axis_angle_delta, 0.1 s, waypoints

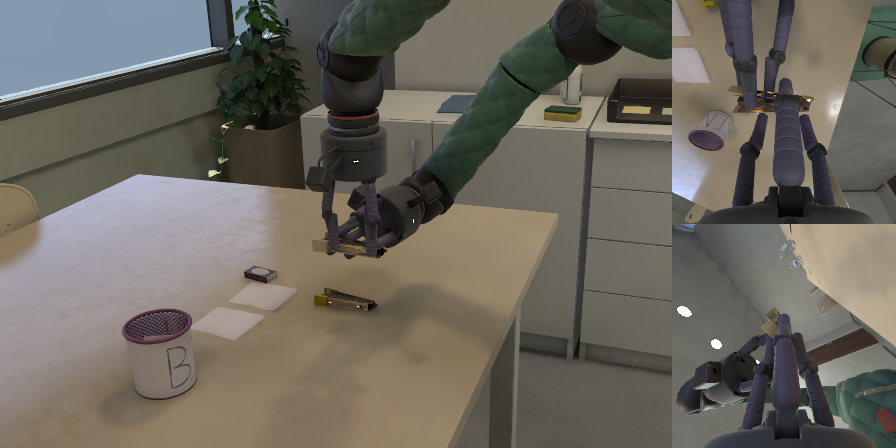R 636 -136 153, 20 98 0, -4 1 -100, 23. L 603 -113 173, 0 0 -100, -92 -40 0, 50. Camera 236 725 548, 40 -84 -36, -91 -41 -5

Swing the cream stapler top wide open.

right position: 0.0 -0.1 0.0; rotation: 0.17 0.32 -0.93 0.5; gripper: 0.0
left position: 4.0 0.8 2.7; rotation: -0.03 0.04 1.00 0.3
